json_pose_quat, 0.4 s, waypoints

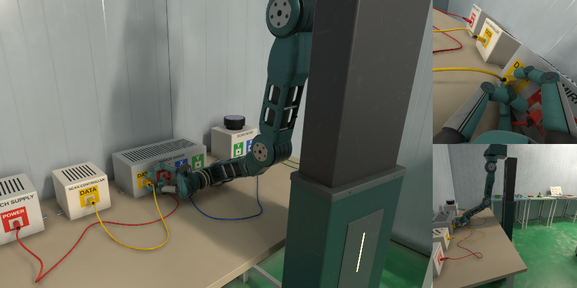R 383 277 869, 45 89 -3, 89 -45 5, 32, tips 0 29 106, 24 14 149, -14 8 152. Base. Camera -493 544 1324, 81 -48 -33, -51 -86 0
{"arm": {"position": [0.383, 0.277, 0.869], "rotation": [0.349, -0.604, -0.390, -0.601], "gripper": 0.032, "thumb": [0.000, 0.029, 0.106], "index": [0.024, 0.014, 0.149], "middle": [-0.014, 0.008, 0.152]}, "base": [0.000, 0.000, 0.000]}

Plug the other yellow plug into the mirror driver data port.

{"arm": {"position": [0.359, 0.247, 0.881], "rotation": [0.344, -0.606, -0.396, -0.599], "gripper": 0.031, "index": [0.023, 0.014, 0.150], "middle": [-0.013, 0.007, 0.150]}}
